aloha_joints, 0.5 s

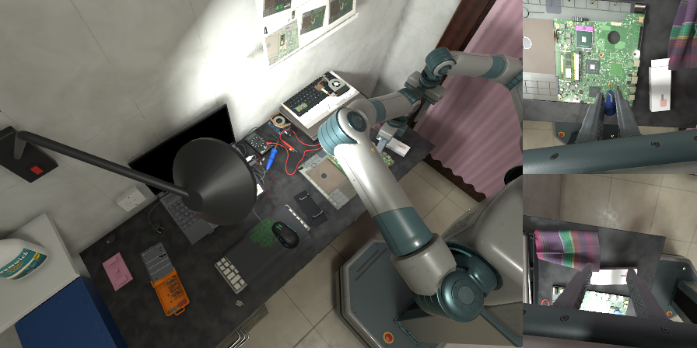R joints 68 61 -58 122 87 -106 -32, 497 -347 147, 0 0 -100, -100 1 0, 60. L joints 107 -7 -111 96 106 -66 107, 476 -158 116, 0 0 -100, 19 -98 0, 19. Torso joints 626. Base. Camera 252 577 1131, 39 -27 -88, -65 -76 -5
[1.866, -0.121, -1.933, 1.675, 1.842, -1.158, 1.875, 0.15, 1.181, 1.065, -1.018, 2.126, 1.516, -1.845, -0.558, 0.47, 0.626, 0.000, 0.000, 0.000]

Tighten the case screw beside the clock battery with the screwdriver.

[1.779, -0.102, -1.844, 1.667, 1.755, -1.266, 0.653, 0.00, 1.181, 1.065, -1.018, 2.126, 1.516, -1.845, -0.558, 0.47, 0.627, 0.000, 0.000, 0.000]
